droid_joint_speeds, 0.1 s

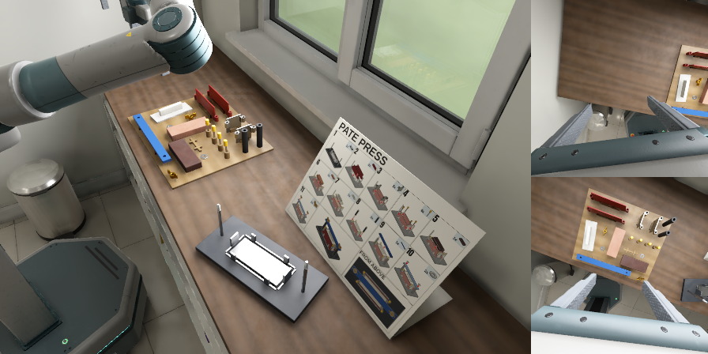R joints 114 49 -88 119 -66 99 -100, 480 -232 308, 0 0 -100, -12 -99 0, 107. L joints 110 37 -96 81 105 -98 45, 675 257 292, 0 0 -100, 0 -100 0, 128. Torso joints 660. Base. Camera -72 -1119 795, 56 48 -68, 65 -76 0

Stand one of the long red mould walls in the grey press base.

[-0.11, -0.25, -0.35, -0.36, -0.30, -0.28, 1.07, 0.35, 0.00, 0.00, 0.00, 0.01, 0.00, 0.00, 0.00, 0.00, 0.001, 0.000, 0.000, 0.00]
